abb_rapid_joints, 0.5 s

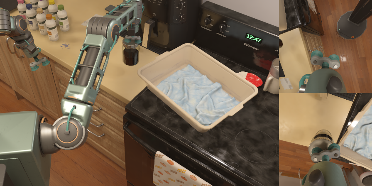R joints 124 19 -22 51 -25 -69 10, 656 -506 208, 0 0 -100, -25 -97 0, 0. L joints 132 -1 68 88 44 -47 31, 462 -111 265, -11 -29 -95, -26 93 -25, 40. Torso joints 743. Camera -547 -385 1127, 68 -9 -73, -12 -99 0
T_ROB_R: MoveAbsJ [123.9,19.3,-22.2,51.0,-24.7,-69.2,9.5], vmax, fine, tool0;
T_ROB_R: g_MoveTo 0.0;
T_ROB_L: MoveAbsJ [131.9,-1.0,67.8,88.2,43.7,-46.5,30.8], vmax, fine, tool0;
T_ROB_L: g_MoveTo 40.0;
Set_torso [742.7];

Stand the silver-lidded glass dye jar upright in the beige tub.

T_ROB_R: MoveAbsJ [129.0,25.2,-28.6,48.1,-33.2,-74.4,-4.1], vmax, fine, tool0;
T_ROB_L: MoveAbsJ [118.2,7.3,74.3,93.2,36.3,-32.4,44.1], vmax, fine, tool0;
